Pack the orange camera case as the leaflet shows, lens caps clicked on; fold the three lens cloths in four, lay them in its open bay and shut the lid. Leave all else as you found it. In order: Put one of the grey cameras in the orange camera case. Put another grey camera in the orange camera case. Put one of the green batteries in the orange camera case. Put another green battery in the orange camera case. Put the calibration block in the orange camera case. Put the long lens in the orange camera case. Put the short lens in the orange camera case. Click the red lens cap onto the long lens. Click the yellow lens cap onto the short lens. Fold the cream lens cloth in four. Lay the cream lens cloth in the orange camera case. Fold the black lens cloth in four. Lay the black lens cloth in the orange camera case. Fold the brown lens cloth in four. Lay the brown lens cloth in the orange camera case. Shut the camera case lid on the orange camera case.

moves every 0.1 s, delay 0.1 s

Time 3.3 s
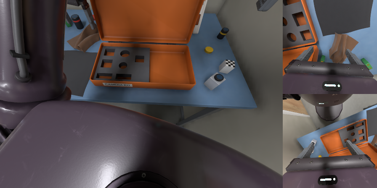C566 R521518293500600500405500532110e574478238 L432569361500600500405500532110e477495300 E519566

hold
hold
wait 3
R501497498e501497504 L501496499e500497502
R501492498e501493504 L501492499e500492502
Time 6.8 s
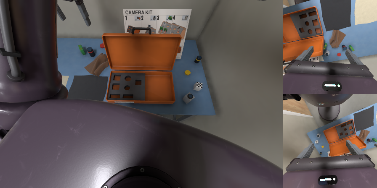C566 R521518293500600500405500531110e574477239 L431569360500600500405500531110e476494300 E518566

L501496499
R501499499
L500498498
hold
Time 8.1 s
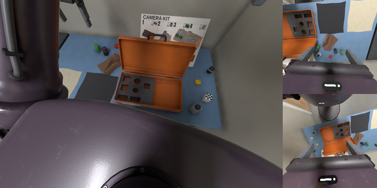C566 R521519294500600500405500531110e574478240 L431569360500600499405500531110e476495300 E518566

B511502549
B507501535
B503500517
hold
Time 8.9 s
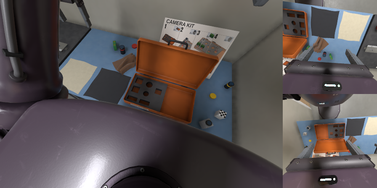C566 R521519293500600500405500531110e574478240 L431569360500600500405500531110e476495300 E518566

hold
hold
hold
hold
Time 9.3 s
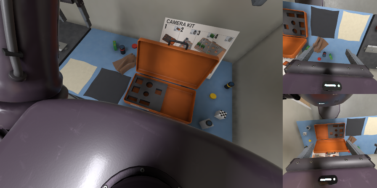C566 R521519293500600500405500531110e574478239 L431570360500600499405500531110e476495299 E518566

hold
E488489
E464466
E439443
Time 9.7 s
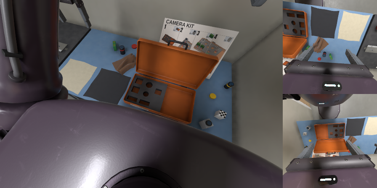C565 R519519293500600500404500529110e574479241 L428570358500600500404500528110e475496299 E517564

E430435
E444448
hold
hold
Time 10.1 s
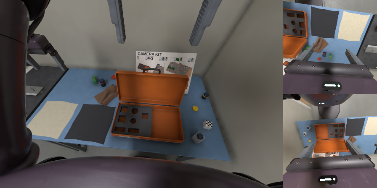C552 R504523293500600500400500504110e570483256 L400574333500600500400500504110e459500287 E503551

hold
hold
hold
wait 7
B501503500
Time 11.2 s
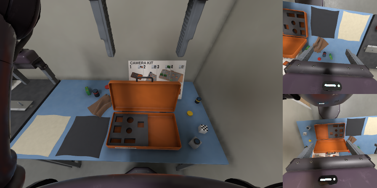C549 R501524293500600500400500500110e568484259 L395575328500600500400500499110e457501285 E500549

B502512500
B505525500
B507536500
B509544500
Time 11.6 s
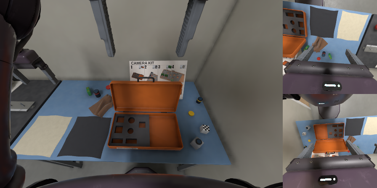C549 R501524293499600500400499500110e563484260 L394574328499600500400499499110e451501286 E500549

B509549501
B510549501
B509543500
B507535500
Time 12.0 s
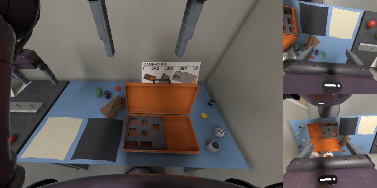C549 R501524293500600500400500500110e569484258 L395575328501600499400501499110e458501284 E500549

B505525500
B503513500
hold
hold
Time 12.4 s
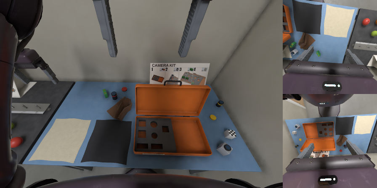C549 R502524292500600500400500500110e571484258 L396575328500600500400500499110e459501284 E500549

hold
hold
hold
hold
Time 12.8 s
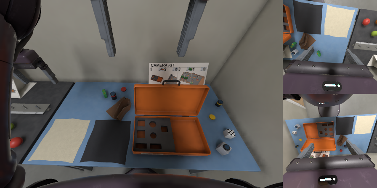C549 R501524293500600500400500500110e567484259 L395575328500600500400500499110e456501285 E500549

hold
hold
hold
hold
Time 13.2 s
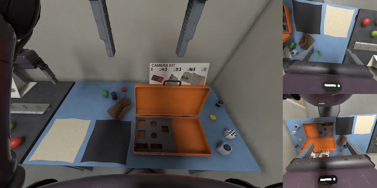C549 R501524293500600500400500500110e569484259 L395575328500600500400500499110e457501285 E500549

hold
L498500498500499500500
L496500497499498501500
L495500496499497502500
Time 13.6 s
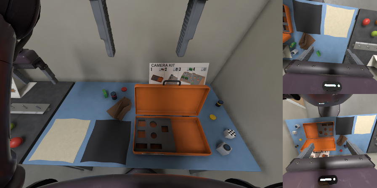C549 R501524293500600500400500500110e568484259 L394575328500600500400500499110e456501285 E500549

L494500494499495502500
L492500493498494503500e499507507
L489500491498493504500e500509509
L487500491497492505500e500509508
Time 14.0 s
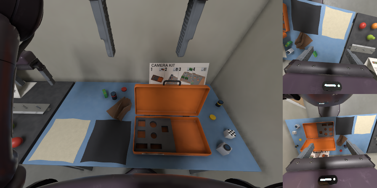C549 R501524293500600500400500500110e568484259 L391575326497600497400497492110e456502286 E500549

L485499490497490506500e499509508
L483498488497489506500e499511509
L482497486497488507500e499512510
L481497485496487508500e500513511
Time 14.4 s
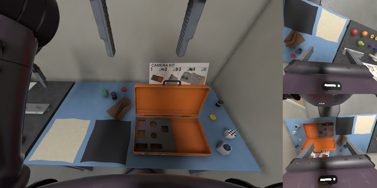C549 R501524293500600500400500500110e568484259 L384575322490599492403488477110e457506290 E500549

L480496484496487509500e500514511
L479494484496486511500e500516511
L479491483496485512500e501518511
L480489482497484513500e501519512
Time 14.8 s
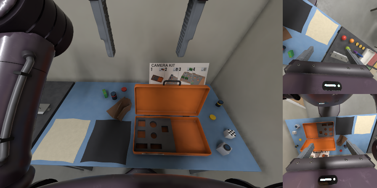C549 R501524293500600500400500500110e568484259 L374574315479596482413473459110e457512294 E500549

L480487482497484514500e501520512
L481484482497484515500e501521511
L482481483497484517500e501523511
L484478484497484519500e502525510
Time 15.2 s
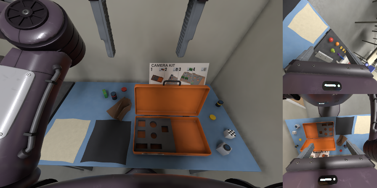C549 R501524293500600500400500500110e568484259 L365568308465589471433454442110e458521299 E500549

L486476486498484520500e501527510
L489473488499485521500e502528509
L492470490499486523500e503529508
L496468493500487525500e504529506
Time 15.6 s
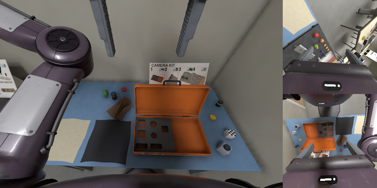C549 R501524293500600500400500500110e568484258 L358558302448574458466437431110e459532303 E500549

L500467497501488526500e503531505
L505466501501489527500e504534505
L509467505501492528500e504536502
L512470509501495528500e503539501
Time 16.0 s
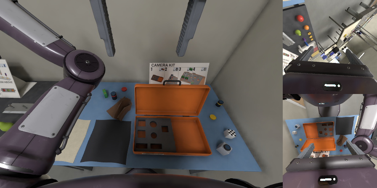C549 R501524293500600500400500500110e568484259 L357543301432551447507432427110e460546306 E500549

L514475511500497527500e503540498
L514482513498500525500e503542495
L512491514495503521500e501543493
L508499514492505517500e499544490
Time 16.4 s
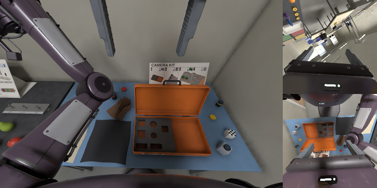C549 R501524293500600500400500500110e568484258 L363532307420519444536441428110e462564305 E500549

L503504511489505514500
L499507508488504513500
L496507504488503515500
L494504500489502519500
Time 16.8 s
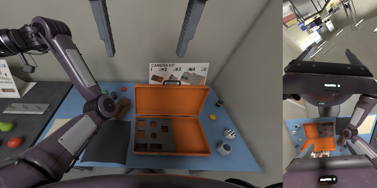C549 R501524293500600500400500500110e568484258 L365534313414492449545440434110e461584299 E500549

L492499497492501524500
L493494494496502530500
L497489495498505536500e461539468
L502484497499510541500e453535463
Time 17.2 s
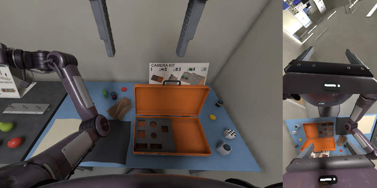C549 R501524293500600500400500500110e568484258 L361534312423455454564452439110e451604288 E500549

L509483501498516543500e449530459
L517486507496522544500e448523455
L524491513492528543500e448514452
L530498519488533541500e448506450
